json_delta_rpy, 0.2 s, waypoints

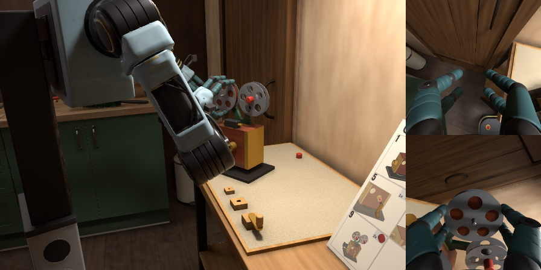R 451 25 246, 97 23 0, 6 -26 96, 86, tips 19 -51 131, 19 52 131, -19 53 131, -19 -50 132. L 521 300 209, 64 0 -77, 0 -100 1, 37, tips 19 27 131, 19 -26 131, -19 -26 131, -19 26 131. Base. Camera -144 -836 456, 49 82 -31, 85 -52 -5

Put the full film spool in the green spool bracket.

{"right": {"position": {"x": 0.1, "y": 0.1, "z": 0.0}, "rotation": {"roll": -0.2, "pitch": 0.4, "yaw": 0.0}, "grip": 0.80, "thumb": {"thumb_x": 0.0, "thumb_y": -2.0, "thumb_z": 0.0}, "index": {"index_x": 0.0, "index_y": 2.0, "index_z": 0.0}, "middle": {"middle_x": 0.0, "middle_y": 2.0, "middle_z": 0.0}, "ring": {"ring_x": 0.0, "ring_y": -2.0, "ring_z": 0.0}}, "left": {"position": {"x": -0.1, "y": -0.2, "z": 0.0}, "rotation": {"roll": -0.1, "pitch": 0.2, "yaw": 0.0}, "thumb": {"thumb_x": 0.0, "thumb_y": 0.4, "thumb_z": 0.0}, "index": {"index_x": 0.0, "index_y": -0.1, "index_z": 0.1}, "middle": {"middle_x": 0.0, "middle_y": 0.3, "middle_z": -0.3}, "ring": {"ring_x": 0.0, "ring_y": -0.1, "ring_z": 0.6}}}
